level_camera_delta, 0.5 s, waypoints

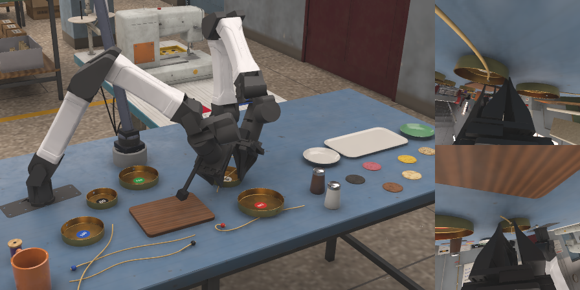R 6 753 1358, 32 75 58, -87 -1 49, 24. L 74 761 1409, -32 77 -55, 88 2 -48, 2. Camera 782, 1 43 90, 100 -1 0

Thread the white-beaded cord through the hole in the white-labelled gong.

R506513504503497502500 L500500500500500500498
